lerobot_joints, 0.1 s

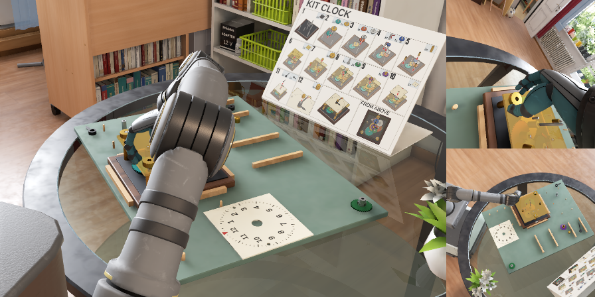R joints 10 39 33 71 17 64 -80, 529 194 101, 1 -1 -100, 3 100 -1, 33, tips 12 17 104, 20 63 105, 6 62 105. Torso joints 229. Base. Camera -297 -236 649, 83 28 -49, 34 -94 3
{"j1.pos": 10.0, "j2.pos": 38.8, "j3.pos": 32.6, "j4.pos": 71.2, "j5.pos": 16.7, "j6.pos": 64.3, "j7.pos": -80.1, "grip.pos": 41, "thumb_x.pos": 12.4, "thumb_y.pos": 16.6, "thumb_z.pos": 104.5, "index_x.pos": 20.2, "index_y.pos": 62.5, "index_z.pos": 105.2, "middle_x.pos": 5.6, "middle_y.pos": 62.5, "middle_z.pos": 105.4, "t1.pos": 229.3, "forward.pos": 0.0, "left.pos": 0.0, "turn_left.pos": 0.0}

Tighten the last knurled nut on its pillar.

{"j1.pos": 3.4, "j2.pos": 54.4, "j3.pos": 34.6, "j4.pos": 45.7, "j5.pos": 9.4, "j6.pos": 89.2, "j7.pos": -96.0, "grip.pos": 42, "thumb_x.pos": 12.7, "thumb_y.pos": 16.6, "thumb_z.pos": 104.5, "index_x.pos": 20.2, "index_y.pos": 63.1, "index_z.pos": 105.2, "middle_x.pos": 5.6, "middle_y.pos": 62.4, "middle_z.pos": 105.4, "t1.pos": 229.3, "forward.pos": 0.0, "left.pos": -0.2, "turn_left.pos": 0.0}
